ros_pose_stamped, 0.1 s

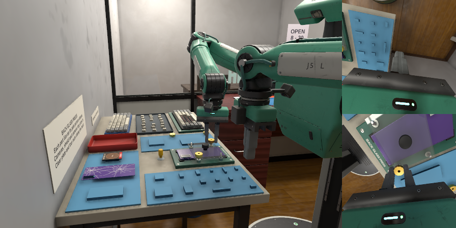R 439 -58 46, 0 1 -100, 97 -26 0, 22. L 447 258 137, 1 0 -100, -2 100 0, 0. Base. Camera 692 735 377, -12 -95 -27, -99 13 -1
right_pose: {position: {x: 0.4395, y: -0.0578, z: 0.0459}, orientation: {x: -0.792, y: -0.610, z: -0.002, w: 0.002}}
right_gripper: {position: 0.0222}
left_pose: {position: {x: 0.4470, y: 0.2577, z: 0.1367}, orientation: {x: -0.012, y: 1.000, z: 0.001, w: 0.003}}
left_gripper: {position: 0.0000}
base: {forward: 0.0000, left: 0.0000, turn_left: 0.000}

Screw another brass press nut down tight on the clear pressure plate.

right_pose: {position: {x: 0.4396, y: -0.0588, z: 0.0452}, orientation: {x: -0.918, y: -0.396, z: 0.002, w: -0.001}}
right_gripper: {position: 0.0132}
left_pose: {position: {x: 0.4472, y: 0.2574, z: 0.1368}, orientation: {x: -0.012, y: 1.000, z: 0.001, w: 0.003}}
left_gripper: {position: 0.0004}
base: {forward: 0.0001, left: -0.0001, turn_left: 0.000}
